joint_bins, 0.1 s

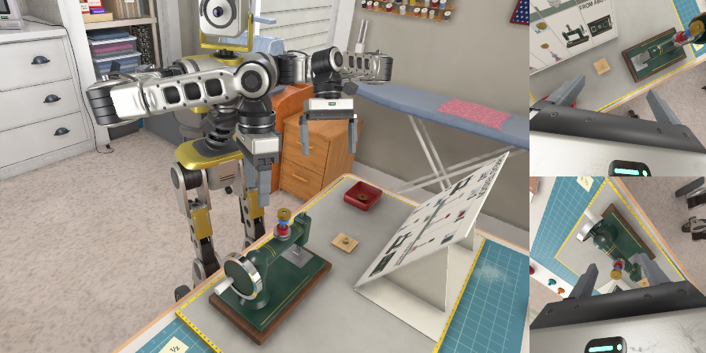R joints 104 35 -84 81 -89 101 151, 528 -196 1141, 16 -4 -99, -95 25 -16, 74. L joints 101 33 -79 112 -100 86 57, 461 57 1133, 45 -18 -88, -37 -93 1, 110. Torso joints 447. Base. Camera 967 -491 1519, -68 49 -55, 55 83 6

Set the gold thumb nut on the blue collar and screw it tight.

130 146 130 154 122 124 126 206 128 128 128 128 128 128 128 254 128 128 128 128
